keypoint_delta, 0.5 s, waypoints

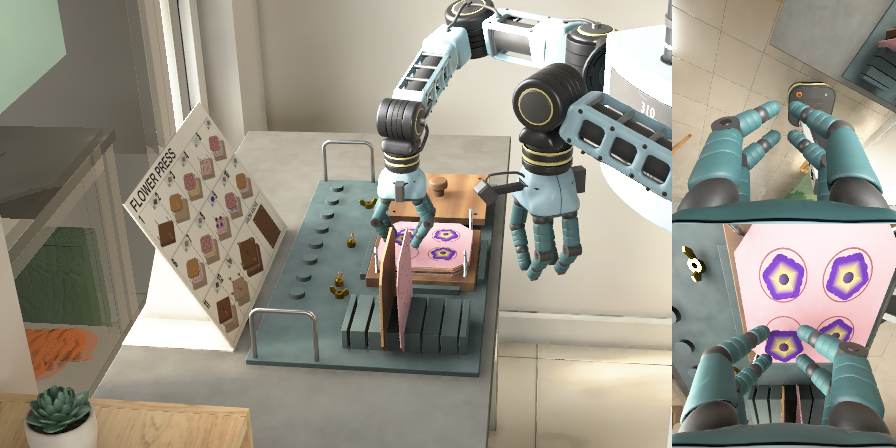R 71 945 1728, 0 100 0, 99 0 -17, 27, tips 19 -22 131, 19 21 131, -19 22 131, -19 -22 131. L 223 712 1215, 0 100 0, -27 0 96, 8, tips 19 12 131, 19 -12 131, -19 -12 131, -19 12 131. Base. Camera 1028, -2 47 88, 100 5 0

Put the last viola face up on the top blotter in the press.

R499518501496500500505500499t500499500i500501500m500501500r500499500 L500500500500500500500500500t500500500i500500500m500500501r500500500 B500500500
